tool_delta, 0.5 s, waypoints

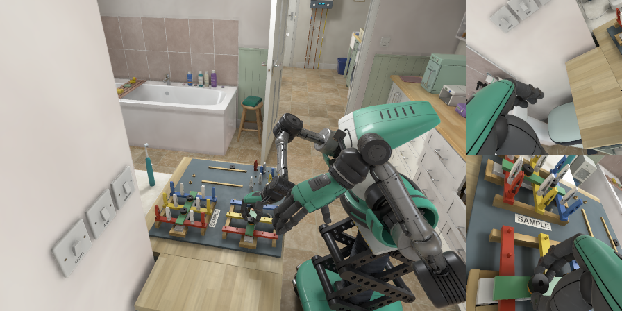R 71 758 765, 0 100 -1, -76 0 65, 20, tips 13 28 124, 24 63 125, 6 62 125, -10 42 56, -22 41 51. L 159 466 465, 0 100 0, 100 0 9, 96, tips 15 12 123, 21 -106 124, 4 -106 125, -13 -107 122, -28 -104 102. Base. Camera 831, 0 53 85, 100 -1 0

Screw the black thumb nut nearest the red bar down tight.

R502500500499499540507t500497500i500503500m500504500r500499500l501499501 L500499501499500500500 B500500500
